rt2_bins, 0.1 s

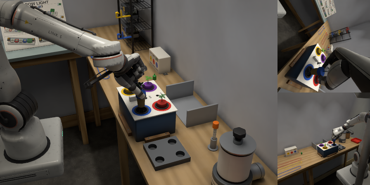R 506 -7 199, 54 -1 -84, 2 100 0, 18, tips 21 40 176, 21 95 177, 9 64 89, -14 61 79, -31 60 72. Base. Camera 303 -970 800, 17 83 -52, 97 -22 -3

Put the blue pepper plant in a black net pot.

0 128 128 128 128 128 128 250 128 128 128 128 128 128 128 128 128 128 128 128 128 128 128 128 128 128
